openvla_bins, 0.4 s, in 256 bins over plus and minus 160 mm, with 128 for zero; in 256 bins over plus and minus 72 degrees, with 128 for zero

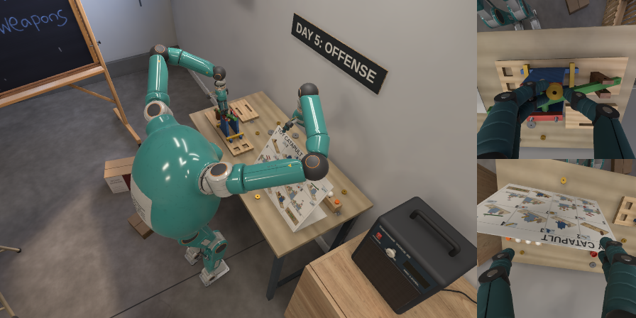R 260 -92 1235, 0 66 75, -64 -58 51, 126, tips 0 -75 146, 12 74 147, -12 74 147. L -93 -272 1613, 3 69 73, -39 -66 64, 20, tips 0 18 144, 12 -19 146, -12 -18 146. Base. Camera 1204, -1 -66 -75

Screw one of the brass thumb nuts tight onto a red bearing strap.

128 128 128 128 128 128 255 128 128 128 128 128 128 128 128 128 130 128 128 129 187 195 5 128 126 127 128 131 128 128 131 128 128 128 128
